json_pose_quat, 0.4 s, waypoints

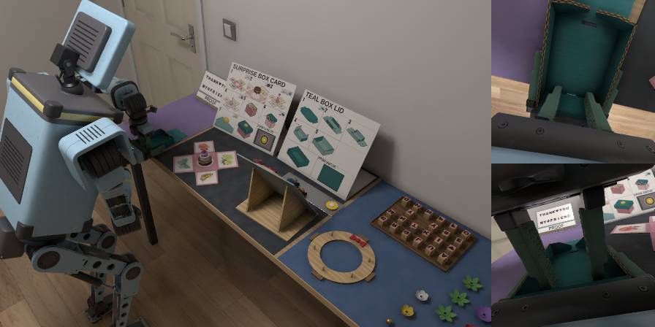R 424 86 818, 100 3 0, 3 -100 -1, 101. L 379 83 827, 4 0 -100, 3 -100 0, 40. Base. Camera -290 -1365 1917, 51 60 -62, 75 -66 -3
{"right": {"position": [0.424, 0.086, 0.818], "rotation": [0.013, -0.709, -0.006, -0.705], "gripper": 0.101}, "left": {"position": [0.379, 0.083, 0.827], "rotation": [0.000, -1.000, -0.013, -0.022], "gripper": 0.040}, "base": [0.000, 0.000, 0.000]}

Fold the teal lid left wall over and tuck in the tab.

{"right": {"position": [0.430, 0.084, 0.814], "rotation": [0.010, -0.710, -0.004, -0.705], "gripper": 0.095}, "left": {"position": [0.371, 0.083, 0.814], "rotation": [0.001, -1.000, -0.008, 0.000]}}
